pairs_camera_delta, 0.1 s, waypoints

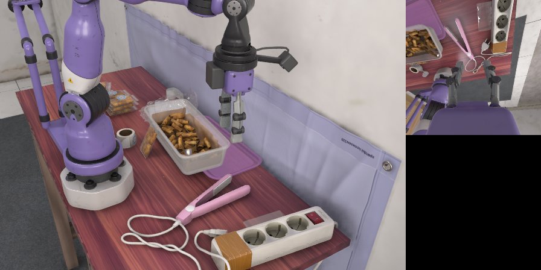R 48 -13 707, -2 85 53, 31 51 -80, 42. Camera 565, 0 -85 -52

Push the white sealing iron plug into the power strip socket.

position x=-31 y=+102 z=+19 rotation rx=-2.8 ry=+14.6 rz=+12.3 grip=-19
